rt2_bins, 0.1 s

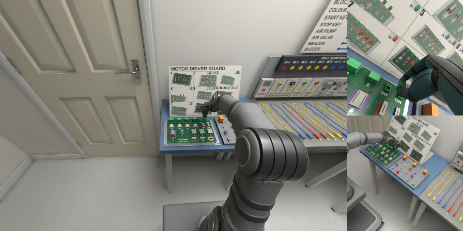R 554 -48 65, 5 12 -99, 98 -19 2, 3, tips 8 29 103, 13 51 105, 5 38 53. Base. Camera 23 153 549, 74 -5 -67, -6 -100 0

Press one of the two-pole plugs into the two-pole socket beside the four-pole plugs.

0 124 117 130 128 128 114 255 128 128 128 128 128 128 128 128 128 128 128 128
